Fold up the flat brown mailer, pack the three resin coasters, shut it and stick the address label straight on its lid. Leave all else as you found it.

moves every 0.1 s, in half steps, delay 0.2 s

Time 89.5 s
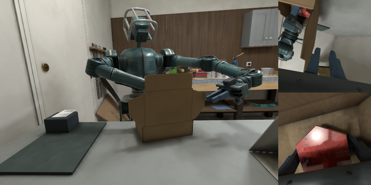C511 R519581401505597475402500478103e446501424 L571538384408534480521500402020e610503468

R500520500
hold
hold
hold
L500502496
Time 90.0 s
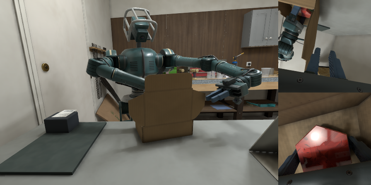C511 R519581401504596474402499478103e447501424 L571538385408534480521500402020e611503468

L500502494
hold
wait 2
R500522500 L491502527500500500514
R500526500 L479502556500500500530
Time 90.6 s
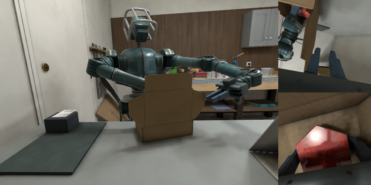C511 R519581401504597474402499478103e447501424 L571538384408534480521500402020e610503468

R500528500 L475502561
L469502548502500501531
L461502531
L454500518502502501519
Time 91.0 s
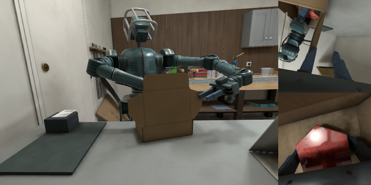C511 R519581401504596474402498478103e447501424 L567538395408535479522499402045e622501480

L451498503
L451498493499500502495e492494488
L452498485
L454500481502500501478
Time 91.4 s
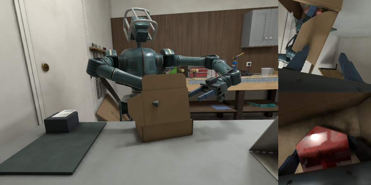C511 R519581401504596474402498478103e447501424 L558538398408535480522500402068e622501481

L454502475
L458502470500500500472
L470504473
R499524502 L484504476500500500490
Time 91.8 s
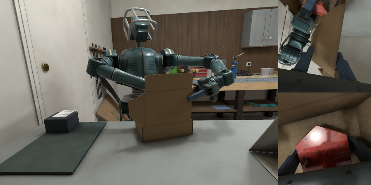C511 R519581401504596474402498478103e447501424 L548538395408534480521500402042e618501475

R500506500 L494502482502498501471
R499480502 L498502488
R497442503503500497500
R490408504505502498460 L502498501498500499500
